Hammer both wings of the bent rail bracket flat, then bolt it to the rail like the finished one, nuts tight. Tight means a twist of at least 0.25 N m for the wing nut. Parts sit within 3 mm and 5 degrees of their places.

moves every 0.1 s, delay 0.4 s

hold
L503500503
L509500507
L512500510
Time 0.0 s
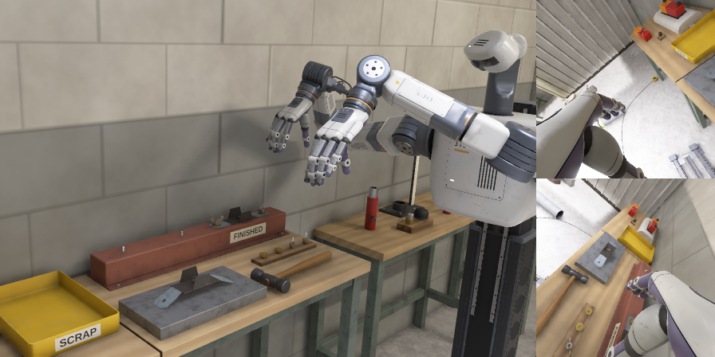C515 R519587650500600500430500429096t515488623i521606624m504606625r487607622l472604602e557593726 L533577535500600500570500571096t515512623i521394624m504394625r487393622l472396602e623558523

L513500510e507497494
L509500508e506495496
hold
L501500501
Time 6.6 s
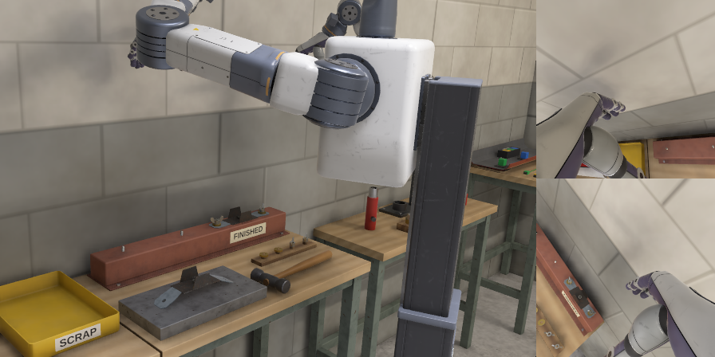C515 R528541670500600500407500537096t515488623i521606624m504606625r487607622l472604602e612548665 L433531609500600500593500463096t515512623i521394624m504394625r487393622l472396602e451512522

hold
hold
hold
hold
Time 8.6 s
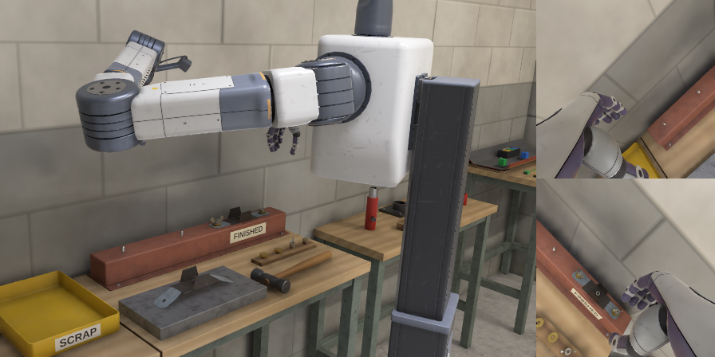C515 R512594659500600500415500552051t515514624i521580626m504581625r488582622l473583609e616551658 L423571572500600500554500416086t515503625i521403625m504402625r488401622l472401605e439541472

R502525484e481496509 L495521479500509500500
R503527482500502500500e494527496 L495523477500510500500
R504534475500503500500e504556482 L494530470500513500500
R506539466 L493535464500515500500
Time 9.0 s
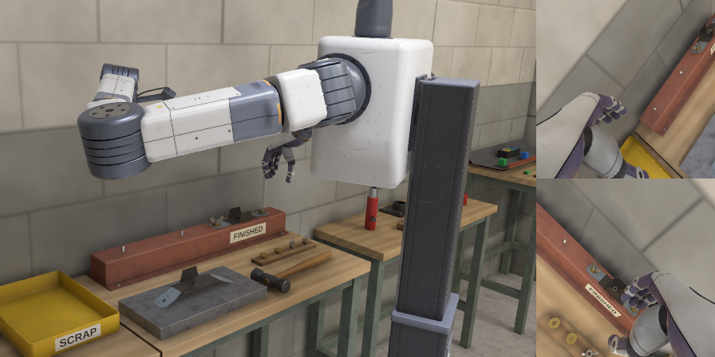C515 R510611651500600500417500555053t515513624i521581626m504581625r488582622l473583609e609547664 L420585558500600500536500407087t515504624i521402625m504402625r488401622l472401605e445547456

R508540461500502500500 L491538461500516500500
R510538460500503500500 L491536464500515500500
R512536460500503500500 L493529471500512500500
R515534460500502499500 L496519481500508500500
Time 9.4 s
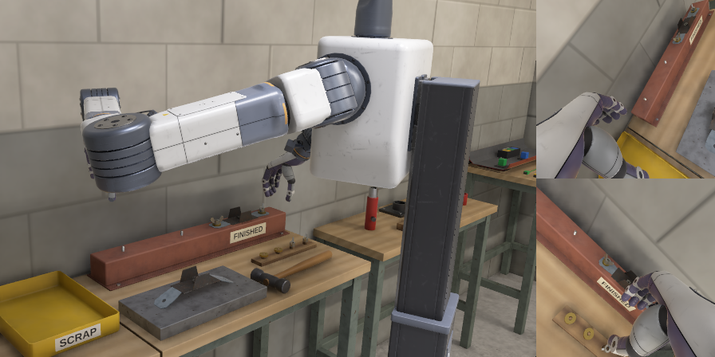C515 R510623643500600500419500559053t515513624i521581626m504581625r488582622l473583609e606555663 L417596547500600500520500402087t515504624i521402625m504402625r488401622l472401605e450550448

R516532460500502499500 L499509492
R516529462499502500500 L500502498499502500500
R512523470499502500500
R509517479500501500500
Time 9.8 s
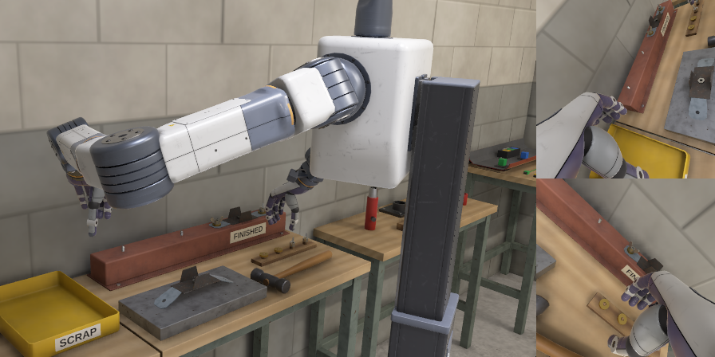C515 R514639626500600500421499561053t515513624i521581626m504581625r488582622l473583609e609578648 L414609534500600501502501400087t515504624i521402625m504402625r488401622l472401605e455553442

R504508490e501505493
hold
hold
hold
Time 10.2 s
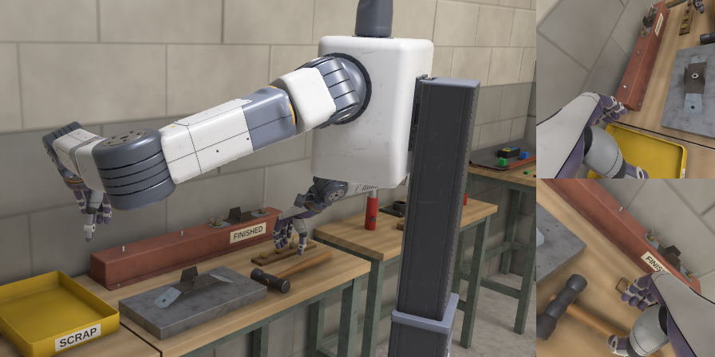C515 R519650611500600500423500564053t515513624i521581626m504581625r488582622l473583609e613589632 L414610533500600500499500400087t515504624i521402625m504402625r488401622l472401605e455554441

hold
hold
R500510500t500505500i500495500m500495500r500495500l500495500
R499520500
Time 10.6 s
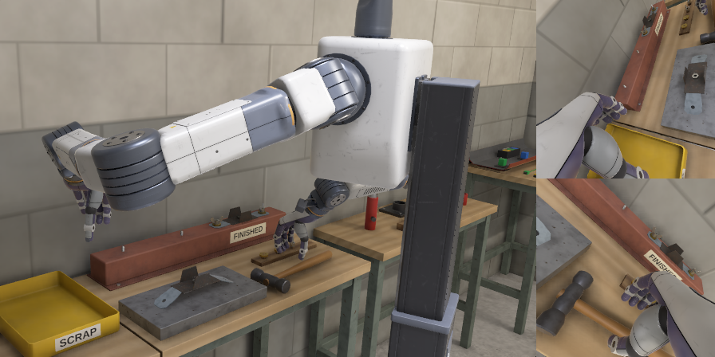C515 R520651610500600500423500563053t515513624i521581626m504581625r488582622l473583609e613589632 L414610533500600500499500400087t515504624i521402625m504402625r488401622l472401605e455554441

R499527500i500495500m500495500r500495500l500495500
R500527500t500504500i500494500m500495500r500495500l500495500
R500526500t500504500i500494500m500495500r500495500l500495500
R500523500t500504500i500494500m500495500r500495500l500495500
R500514500t500504500i500494500m500495500r500495500l500495500
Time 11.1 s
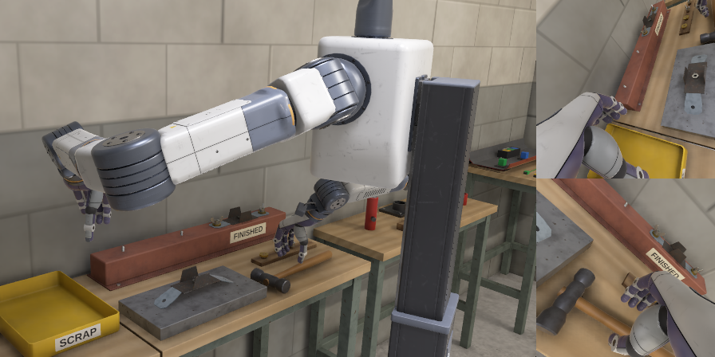C515 R520654610500600500423500563046t515516624i521577626m504577625r488578622l473579609e613590631 L414610533500600500499500400087t515504624i521402625m504402625r488401622l472401605e455554441

Rt500504500i500494500m500495500r500495500l500495500
Rt500504500i500494500m500495500r500495500l500495500
Rt500505500i500494500m500495500r500495500l500495500
Rt500505500i500494500m500495500r500495500l500495500
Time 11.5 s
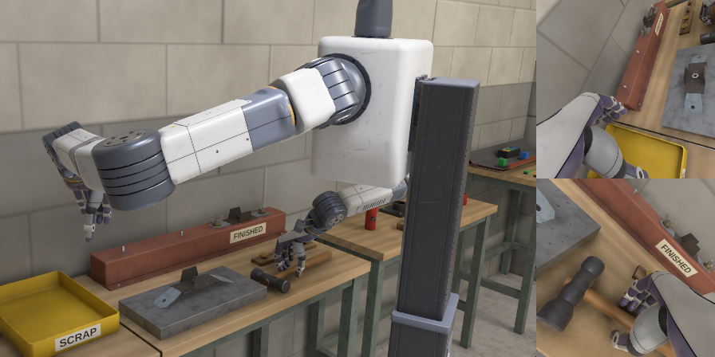C515 R520666610500600500423500563034t515521624i521570626m504571625r488572622l473573609e612593628 L414610533500600500499500400087t515504624i521402625m504402625r488401622l472401605e455554441

Rt500505500i500494500m500495500r500495500l500495500
Rt500505500i500497500m500495500r500494500l500495500
R500501500t500505500i500499499m500499500r500500499l500495500
Rt500505500m500501500l500495500
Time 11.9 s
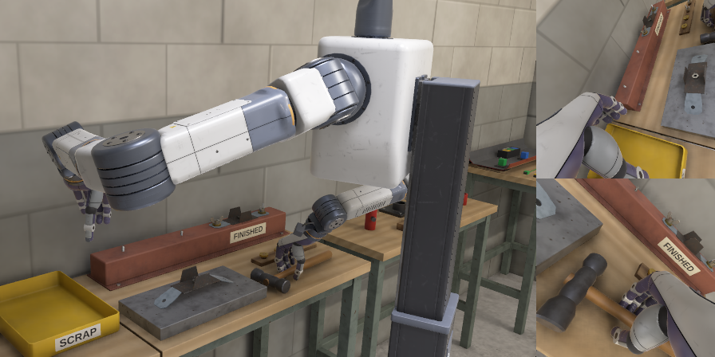C515 R520666610500600500423500563025t515525625i521564626m504565625r488567622l473568609e612593627 L414610533500600500499500400087t515504624i521402625m504402625r488401622l472401605e455554441

Rt501516495i499489497m500495498r500497499l500494500
Rt503530487i499480493m500490496r500497499l500498499
Rt505541477i499473488m501486494r500495499l501496499
Ri499476489m501489495r501495499l501496499
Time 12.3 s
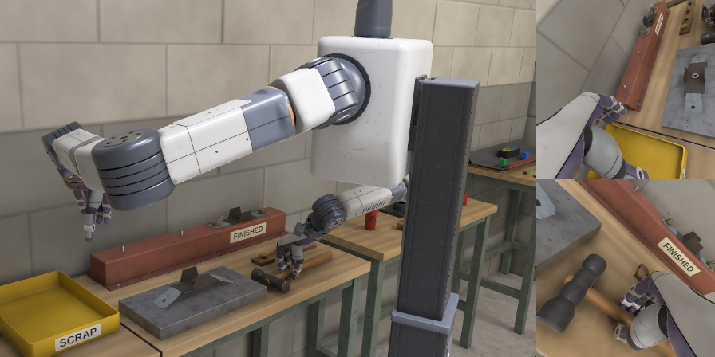C515 R519666610500600500423500563016t515530625i521560626m504561626r488562622l472561609e612593628 L414610533500600500499500400087t515504624i521402625m504402625r488401622l472401605e455554441

Rt505541478i499475489m501488495l501497499
Rt504540478i499474488
R500499501r500496499
R499493500e499498504
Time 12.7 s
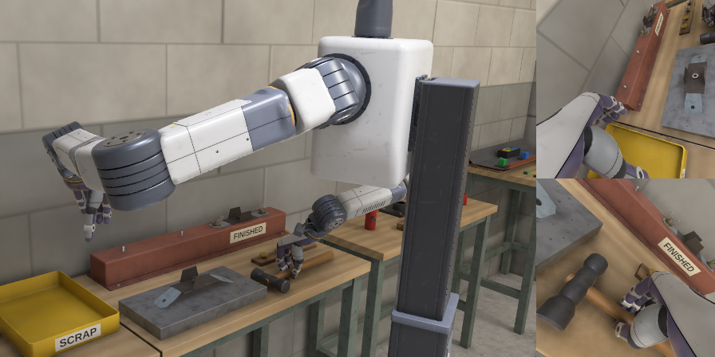C515 R519666610500600500422500563010t516534624i520558625m504559625r487561621l472558609e612593628 L414610533500600500499500400087t515504624i521402625m504402625r488401622l472401605e455554441

R498486498e499497505
R497480497e499497505
R497479496
R497477497t502535481i497470486m500493497r500497499
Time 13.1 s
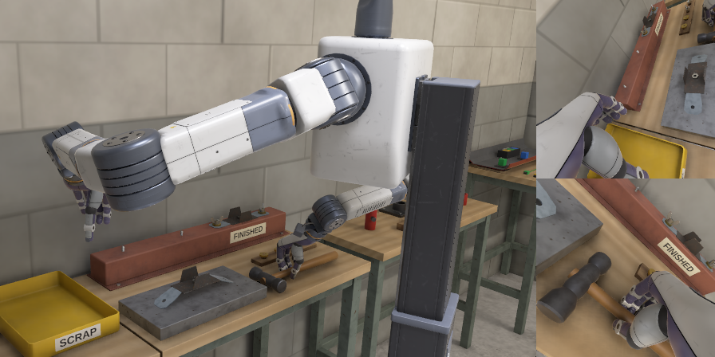C515 R520666610500600501423500563009t517534624i521558626m505558625r488560621l473557608e612593627 L414610533500600500499500400087t515504624i521402625m504402625r488401622l472401605e455554441

R499480497t501521488i497472486m500496498
R499487499t502520489
Rt502522488i497472485m500496498r500499500
Rr500499500
